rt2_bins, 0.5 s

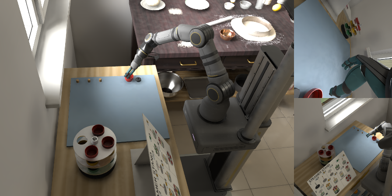R 437 -307 121, 31 -23 -92, 60 80 0, 64, tips 12 1 104, 17 78 105, 3 78 105. Base. Camera 588 807 1095, -16 -68 -72, -99 15 8

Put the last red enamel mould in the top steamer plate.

0 122 103 104 126 126 128 51 128 128 128 128 128 128 128 128 128 128 128 128
